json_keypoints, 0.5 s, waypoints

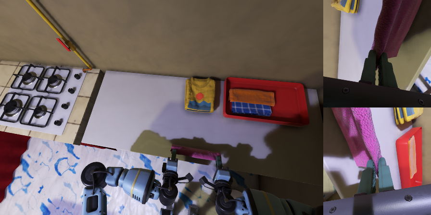R 500 -130 96, 82 0 -57, 57 -1 82, 7. L 504 87 94, 82 -2 -58, -58 1 -82, 7. Base. Camera 455 60 898, 34 15 -93, 14 -98 -11
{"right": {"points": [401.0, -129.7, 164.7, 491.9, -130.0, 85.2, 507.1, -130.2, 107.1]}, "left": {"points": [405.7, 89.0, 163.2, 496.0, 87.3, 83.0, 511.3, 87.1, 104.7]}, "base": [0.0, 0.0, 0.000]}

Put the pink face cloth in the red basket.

{"right": {"points": [479.0, -131.1, 297.0, 550.3, -131.1, 199.8, 568.5, -131.3, 216.1]}, "left": {"points": [483.0, 87.8, 295.6, 553.1, 86.7, 197.4, 572.2, 86.5, 214.3]}}
